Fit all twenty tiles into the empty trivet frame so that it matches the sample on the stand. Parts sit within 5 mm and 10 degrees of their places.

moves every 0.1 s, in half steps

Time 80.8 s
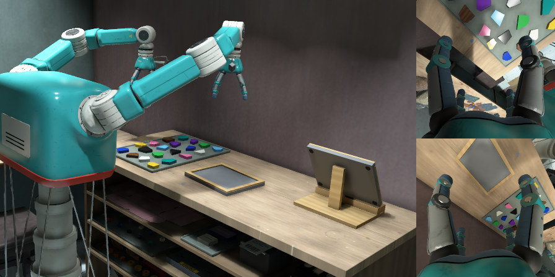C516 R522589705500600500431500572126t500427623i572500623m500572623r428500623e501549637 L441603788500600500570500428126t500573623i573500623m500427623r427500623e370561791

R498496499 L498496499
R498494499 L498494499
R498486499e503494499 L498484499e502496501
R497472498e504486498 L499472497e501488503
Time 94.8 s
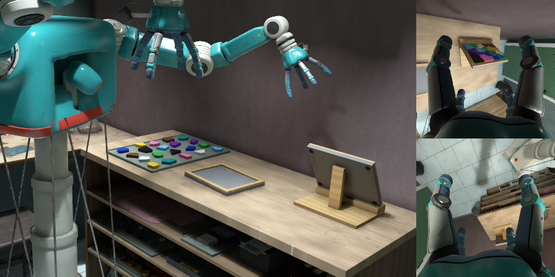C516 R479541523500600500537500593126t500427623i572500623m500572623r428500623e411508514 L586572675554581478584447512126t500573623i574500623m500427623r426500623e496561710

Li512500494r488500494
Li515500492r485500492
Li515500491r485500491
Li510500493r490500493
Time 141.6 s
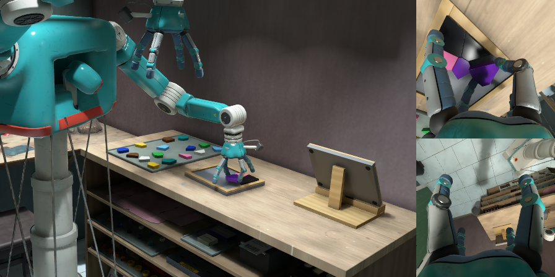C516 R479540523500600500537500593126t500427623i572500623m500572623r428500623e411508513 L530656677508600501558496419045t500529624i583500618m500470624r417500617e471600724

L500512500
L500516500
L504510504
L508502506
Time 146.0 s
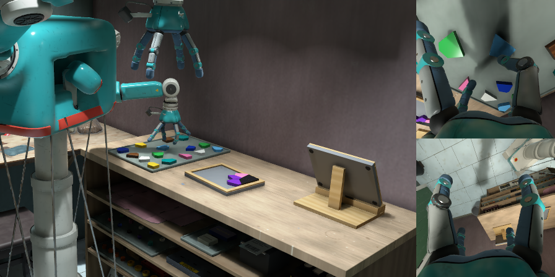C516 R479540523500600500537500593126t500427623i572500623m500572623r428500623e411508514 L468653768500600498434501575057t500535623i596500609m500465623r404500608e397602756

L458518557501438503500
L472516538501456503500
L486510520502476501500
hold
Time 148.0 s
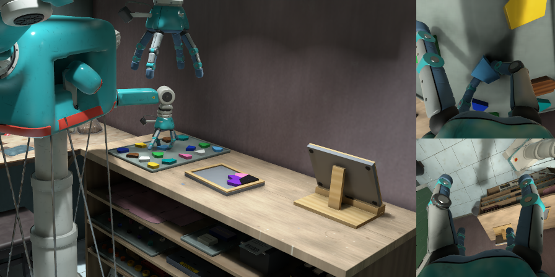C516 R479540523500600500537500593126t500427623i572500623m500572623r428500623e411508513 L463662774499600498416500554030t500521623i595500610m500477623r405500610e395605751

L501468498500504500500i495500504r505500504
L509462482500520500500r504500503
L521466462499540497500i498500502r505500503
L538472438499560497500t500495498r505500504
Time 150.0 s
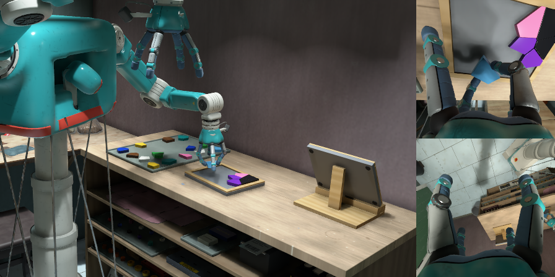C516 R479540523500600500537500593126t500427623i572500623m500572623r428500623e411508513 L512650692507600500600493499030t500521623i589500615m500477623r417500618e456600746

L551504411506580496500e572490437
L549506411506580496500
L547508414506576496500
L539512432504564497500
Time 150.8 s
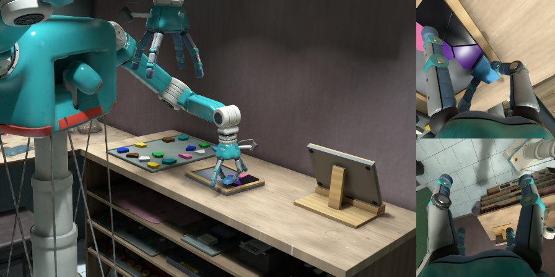C516 R479540523500600500537500593126t500427623i572500623m500572623r428500623e411508513 L526654669509600500574493433030t500521623i589500615m500477623r417500618e475596725

L497496501
hold
L499500502497502496500
L498502504494502495500
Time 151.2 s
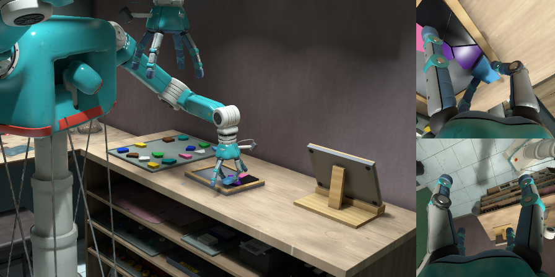C516 R479541523500600500537500593126t500427623i572500623m500572623r428500623e411508513 L526655669511599498573491432030t500521623i589500615m500477623r417500618e474596726

L498504504
L499504502
L498508499
L498510499
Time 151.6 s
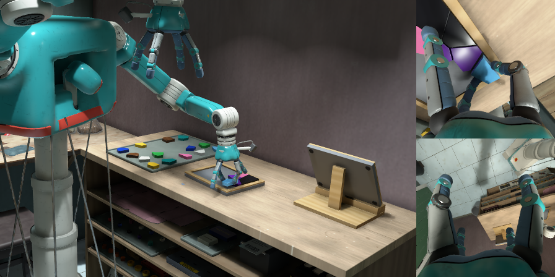C516 R479541523500600500537500593126t500427623i572500623m500572623r428500623e411508514 L526656670512599497573489433030t500521623i589500615m500477623r417500618e473597727

L500506504
L501500507
L500504504
L499508502
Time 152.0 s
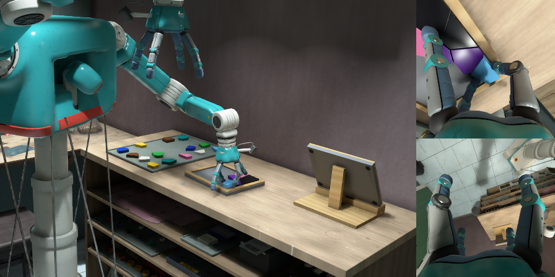C516 R479540523500600500537500593126t500427623i572500623m500572623r428500623e411508514 L526658670512599497573489432030t500521623i589500615m500477623r417500618e473597727

L500506500
hold
hold
hold
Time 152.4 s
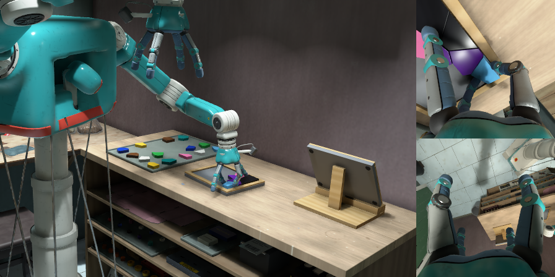C516 R479540523500600500537500593126t500427623i572500623m500572623r428500623e411508513 L526659670512599497573489433030t500521623i589500615m500477623r417500618e473597727

Lt500498499m500504499
L499494502t500501500m500501500
Lt500502500m500498500
L500492500t500503500m500497500
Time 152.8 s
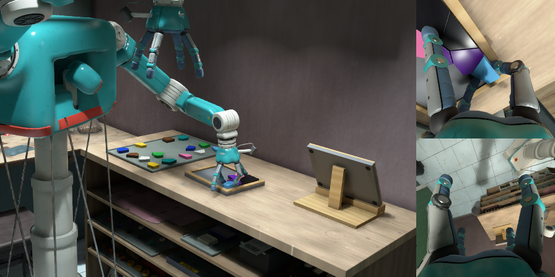C516 R479540523500600500537500593126t500427623i572500623m500572623r428500623e411508513 L526659670512599497573489433033t500523623i589500615m500476623r417500618e473597727

L498482499t500503500m500496500
L496472504t500508500i502500498m500492500r496500498
L483468521500504500500t500510500i505500496m500491500r492500495
L465468543501510503500i506500495r490500493
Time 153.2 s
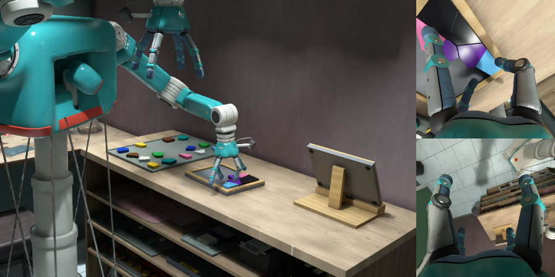C516 R479541523499600500537500593126t500427623i572500623m500572623r428500623e411508513 L525654672512599497572489432046t500530623i589500615m500470623r413500616e473596730

L444472568503514504500t500505500r492500494e465488574
L430480586503516504500i505500495r494500495e449484589
L423486591503518504500i503500497
L422490593502518505500i503500497
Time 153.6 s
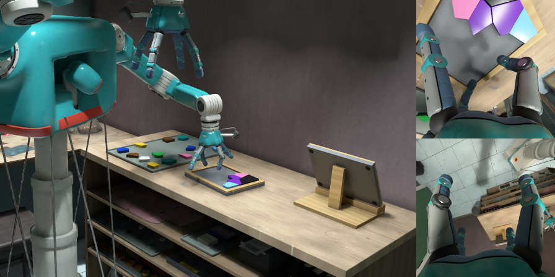C516 R479540523499600500537500593126t500427623i572500623m500572623r428500623e411508514 L509650691508600498563493422055t500534623i592500612m500466623r405500609e463591748

L422494593502518505500
L422496593502518505500i506500495
L422498593502518505500
L422498593503518504500i503500497
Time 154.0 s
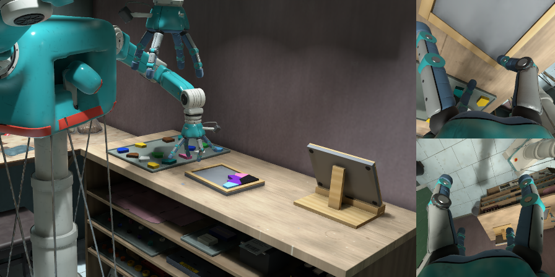C516 R479540523499600500537500593126t500427623i572500623m500572623r428500623e411508514 L492650711504600498552496415055t500534623i595500609m500466623r404500609e449579766

L421500595503518504500i502500498
L425502592502518505500
L424506594502518505500i503500497
L423508591500518504500
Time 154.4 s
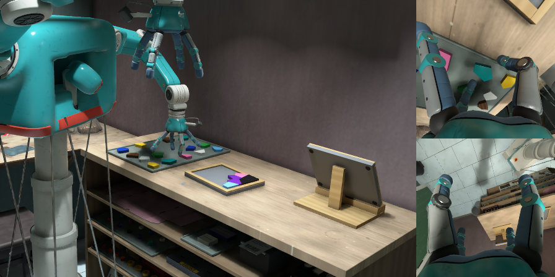C516 R479540523499600500537500593126t500427623i572500623m500572623r428500623e411508514 L476651731501600499540499408055t500534623i594500610m500466623r404500609e437559777

L422512593500518504500
L426514590502516505500
L440518571502514505500
L461520547501510503500
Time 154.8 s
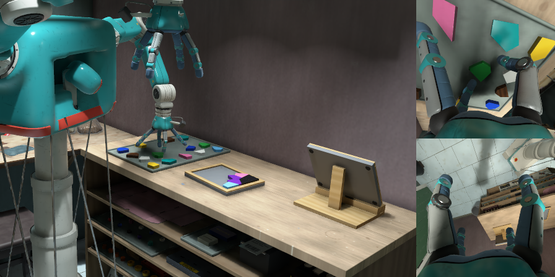C516 R479540523500600500537500593126t500427623i572500623m500572623r428500623e411508514 L462654748497600499529500404055t500534623i594500610m500466623r404500609e434543779

L480514526
L491504509
hold
hold
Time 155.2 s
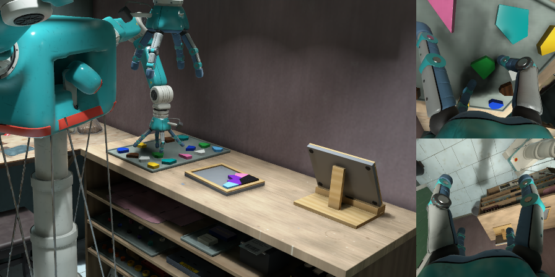C516 R479540523500600500537500593126t500427623i572500623m500572623r428500623e411508513 L460656750497600499528500404055t500534623i594500610m500466623r404500609e433542779

hold
hold
L500498500
L500500500
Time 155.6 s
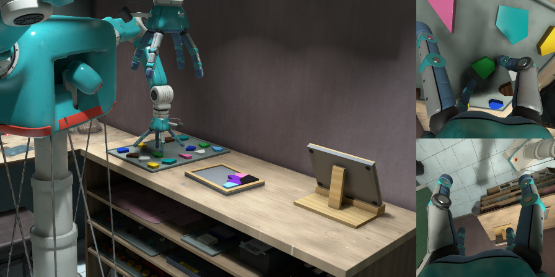C516 R479540523500600500537500593126t500427623i572500623m500572623r428500623e411508513 L460656750497600500528500404055t500534623i594500610m500466623r404500609e433542779

hold
L500498500
hold
hold
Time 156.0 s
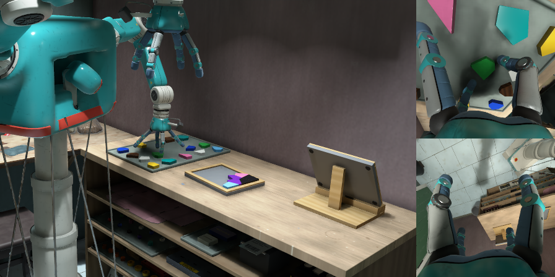C516 R479540523500600500537500593126t500427623i572500623m500572623r428500623e411508513 L460656750497600500528500404055t500534623i594500610m500466623r404500609e432543779

L500508504t500495500i502500498m500505500
L501518507500498500500
L500524504t500495500m500505500
L499524502t500495500m500505500
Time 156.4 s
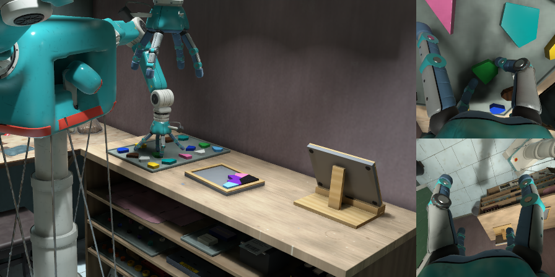C516 R479540523500600500537500593126t500427623i572500623m500572623r428500623e411508513 L460660750497600499529500404045t500529623i594500611m500471623r404500609e431547780

L500516500t500495500m500505500
Lt500495500m500505500
L497498501t500495500m500505500
L497494501t500499500m500501500
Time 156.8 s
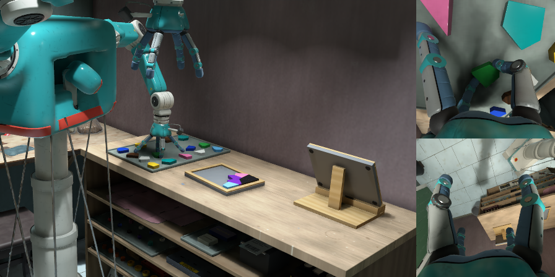C516 R479540523500600500537500593126t500427623i572500623m500572623r428500623e411508513 L460662751497600500529500404037t500525624i594500611m500474624r404500609e430550780

L500482500t500496498i501500499m500506497r501500501
L501468498500498500500i499500501m500507497r504500503
L513462484500482500500t500495498i498500502m500508497r505500504
L527462464500464500500i498500502m500507498r505500504
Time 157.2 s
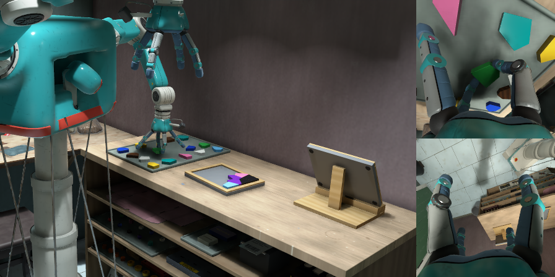C516 R479540523500600500537500593126t500427623i572500623m500572623r428500623e411508514 L462656748497600499538501407036t500524623i592500612m500475623r408500612e432545779

L547468443500446500500i498500502r504500503
L561474428500434500500t500495498r504500503
L568480418500430500500i498500501m500508498r505500503
L569484416500430500500i499500501r504500503
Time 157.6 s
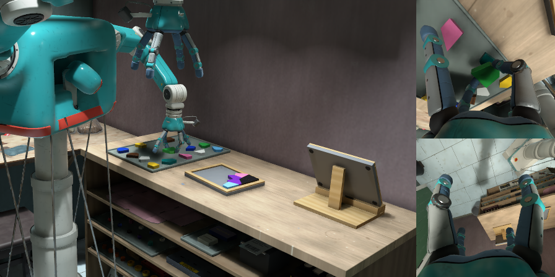C516 R479540523500600500537500593126t500427623i572500623m500572623r428500623e411508513 L475651732498600499576501435036t500524623i589500615m500475623r413500615e433557778

L568488413499428502500t500495499r504500503
L567490415499428502500
L566492417500428500500i501500499r503500502
L569494416500426500500
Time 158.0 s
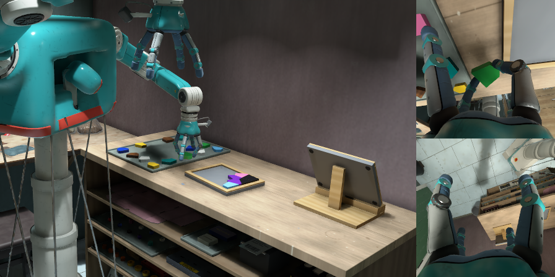C516 R479540523500600500537500593126t500427623i572500623m500572623r428500623e411508513 L490650714499600498599501483036t500524623i589500615m500475623r416500618e442578770

L569498416499428502500
L568500413499428502500t500494498i498500501
L567500415499428502500
L566502417499428502500i497500502
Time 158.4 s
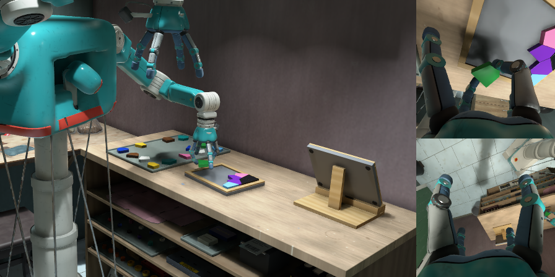C516 R479540523500600500537500593126t500427623i572500623m500572623r428500623e411508513 L505650696499600496593502536035t500524623i587500616m500475623r417500618e455593753

L566506417499430502500i496500502
L563510420499432502500
L550516436500442500500
L532520458500458500500
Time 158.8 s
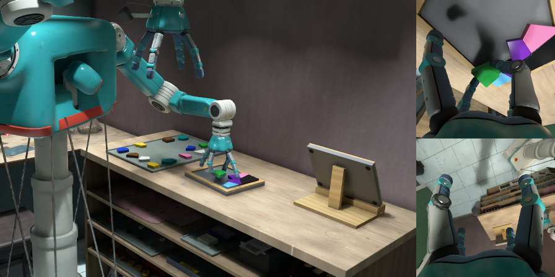C516 R479541523500600500537500593126t500427623i572500623m500572623r428500623e411508513 L518653680499600496567503574035t500524623i583500618m500475623r417500618e465601734

L514512480500478500500
hold
hold
L499498502
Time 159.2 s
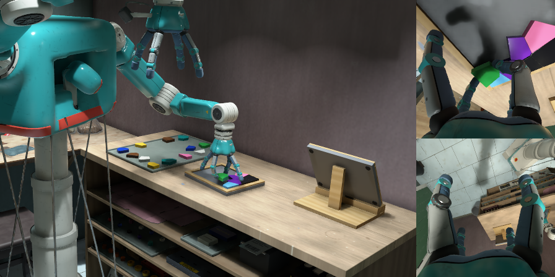C516 R479540523500600500537500593126t500427623i572500623m500572623r428500623e411508513 L519654679500600496563503578035t500524623i583500618m500475623r417500618e466602730

hold
L495500502
L492502503499500497500
L494504504
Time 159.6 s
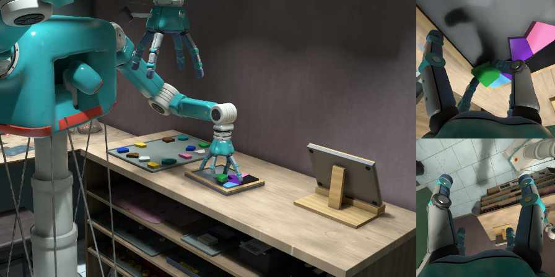C516 R479540523500600500537500593126t500427623i572500623m500572623r428500623e411508513 L518655679501600496563503578035t500524623i583500618m500475623r417500618e465602731

L496506503
L497512501
L498516499
L503510495
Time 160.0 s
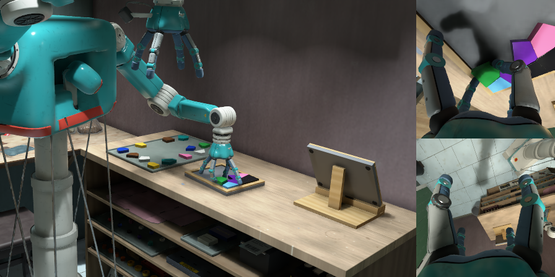C516 R479541523500600500537500593126t500427623i572500623m500572623r428500623e411508513 L518658679501600496563503578035t500524623i583500618m500475623r417500618e464603731

L504502491
L504498493
hold
hold
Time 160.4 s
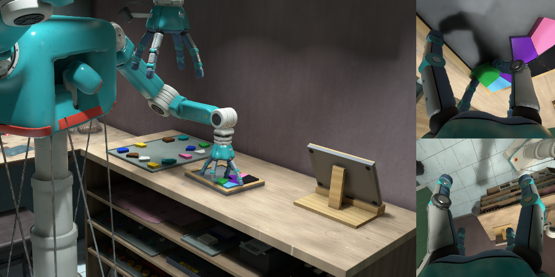C516 R479541523500600500537500593126t500427623i572500623m500572623r428500623e411508513 L519659678501600496563503578035t500524623i583500618m500475623r417500618e465603729

hold
hold
L497496501t500496498m500506498
L497494501t500499499m500502499
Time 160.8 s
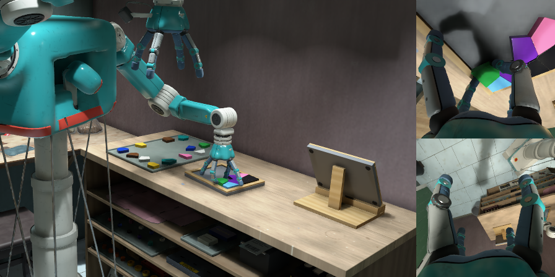C516 R479541523500600500537500593126t500427623i572500623m500572623r428500623e411508513 L519659678501600496563503578036t500524623i583500618m500475623r417500618e465603729

Lt500501500m500499500
L500492500t500502500m500498500
L500482500t500503500m500497500e499502497
L500472504t500504500m500496500
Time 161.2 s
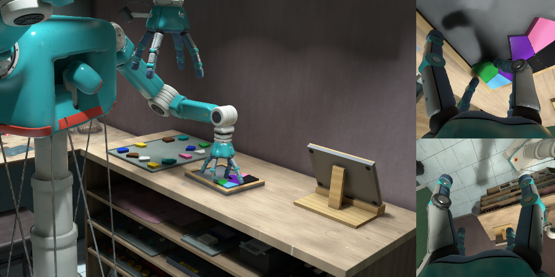C516 R479540523500600500537500593126t500427623i572500623m500572623r428500623e411508513 L519656678501600496563503578041t500527623i583500618m500473623r417500618e465603729

L496468525t500506500i506500496m500495500r494500496
L498468553500498500500t500504500i508500495r491500494
L498474584502496501500i508500494r490500493
L498480606502494501500i507500495r492500494
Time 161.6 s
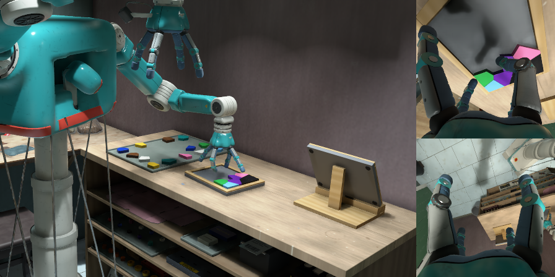C516 R479540523500600500537500593126t500427623i572500623m500572623r428500623e411508513 L519651688501600496562503578049t500532623i589500614m500469624r409500613e463600737

L500486616502494501500i506500496r495500496
L499490618502494501500i504500497
L500494616502494501500i503500498
L499496618503494499500r499500499
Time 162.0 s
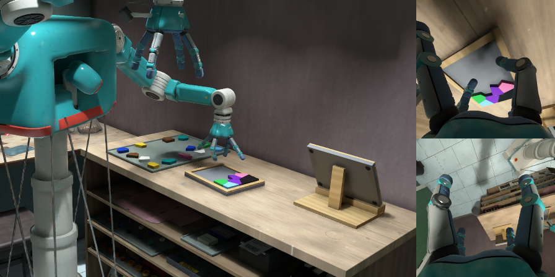C516 R479540523500600500537500593126t500427623i572500623m500572623r428500623e411508513 L519649716500600497558502582050t500532623i596500609m500468624r405500609e456594751

L497498617503494499500e466476546
L496500619502494501500e467478539
L498502615500494500500r499500499
L500502616503494499500
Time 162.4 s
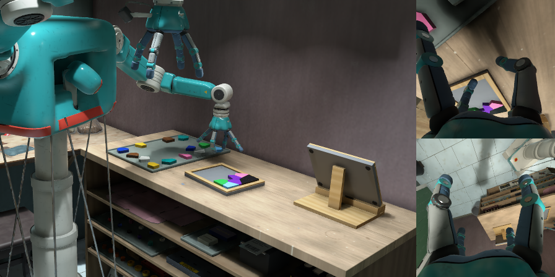C516 R479540523500600500537500593126t500427623i572500623m500572623r428500623e411508514 L519650741500600498554502584050t500532623i596500608m500468624r405500610e449588760

L499504618503494499500
L498506615502494501500r498500498
L498512615502494501500
L498516611503494499500
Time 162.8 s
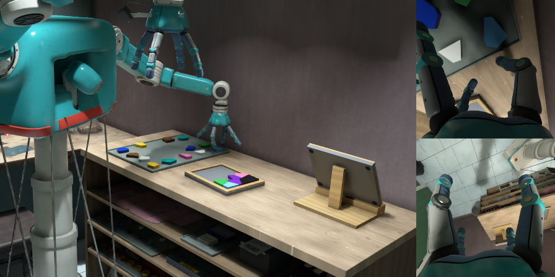C516 R479540523500600500537500593126t500427623i572500623m500572623r428500623e411508514 L519652763500600499551501586050t500532623i596500608m500468624r405500610e448584765

L498518589503496499500
L497520559
L497514528502498501500
L498504508
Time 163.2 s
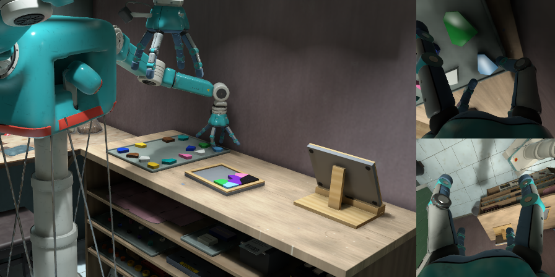C516 R479540523500600500537500593126t500427623i572500623m500572623r428500623e411508514 L519656777500600500549500587050t500532623i596500608m500468624r405500610e450583764

hold
hold
L497508501501502498500t500496500m500505500
L495518502501504498500t500495500m500506500
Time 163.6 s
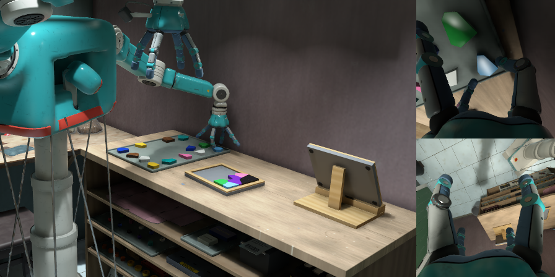C516 R479540523500600500537500593126t500427623i572500623m500572623r428500623e411508514 L518657777500600501549499587046t500530623i596500608m500470624r405500610e450583763

L495524502500504500500t500495500
L497522501t500495500m500506500
L498514499t500495500m500506500
Lt500495500m500506500
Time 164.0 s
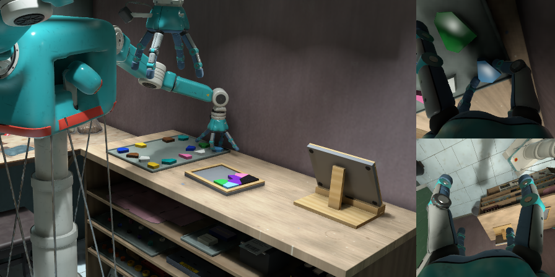C516 R479540523500600500537500593126t500427623i572500623m500572623r428500623e411508514 L518661777500600501551500586034t500524623i596500608m500476624r405500610e450585762

Lt500495500m500506500
L499494502t500497499m500505498r499500499
L499482502t500495497i497500502m500508496r501500501
L499468497i495500504r503500503e491494509
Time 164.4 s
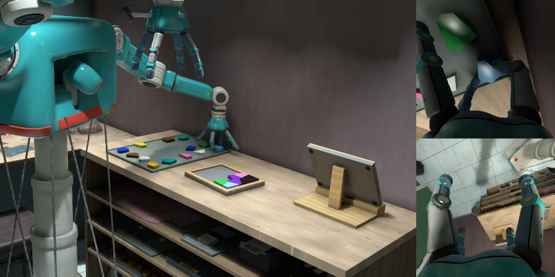C516 R479540523499600500537500593126t500427623i572500623m500572623r428500623e411508514 L518659778500600501551499586032t500523623i595500610m500478623r406500611e450585762

L501460476499506497500t500493498i495500504m500510497r504500503
L501460449499512497500i495500504m500509497r504500503
L502464420500518496500i495500504r503500502
L505472395500522496500i495500504r504500503
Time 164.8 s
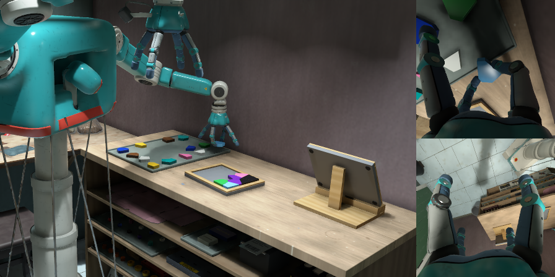C516 R479540523500600500537500593126t500427623i572500623m500572623r428500623e411508514 L519652764503600501559498581031t500523624i589500614m500478624r411500614e446583765

L505480384500522496500i495500503r504500503
L505486379500522496500
L505488377498524495500e513524478
L505490379498524495500i498500501e519528471
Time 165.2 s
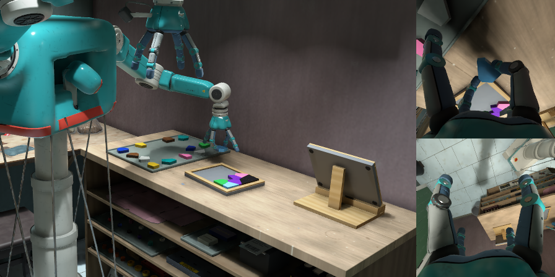C516 R479540523500600500537500593126t500427623i572500623m500572623r428500623e411508514 L520649738506600500572496569031t500523624i584500617m500478624r414500617e448586763

L503494378500524496500e526528466
L505498379501524494500
L505500379501524494500
L504502381500522496500
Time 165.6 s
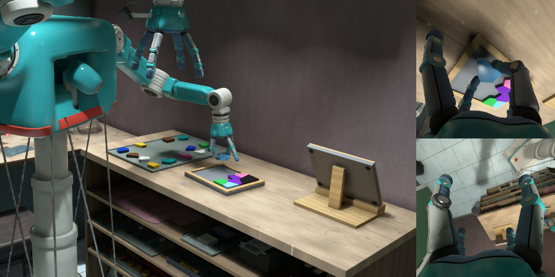C516 R479540523500600500537500593126t500427623i572500623m500572623r428500623e411508513 L521650712510599500583492555031t500523624i583500618m500478624r414500617e454592755

L505506379500522496500
L505510384503522495500
L501516409503520495500
L501518440502514496500
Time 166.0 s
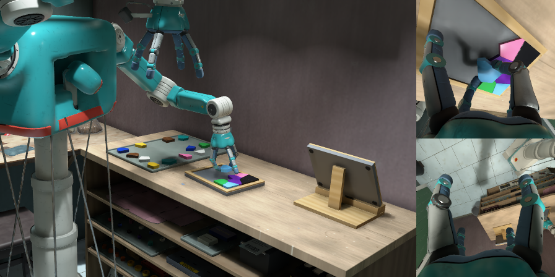C516 R479541523500600500537500593126t500427623i572500623m500572623r428500623e411508513 L522653690514599500590488542031t500523624i583500618m500478624r414500617e462597742

L499512470
L498502490498502499500
L497498501
hold
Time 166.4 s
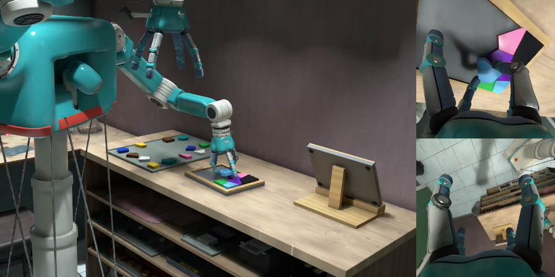C516 R479540523500600500537500593126t500427623i572500623m500572623r428500623e411508513 L522654688514599499591487540031t500523624i583500618m500478624r414500617e463599740

L499498502
hold
L497502501
L497506501501504498500
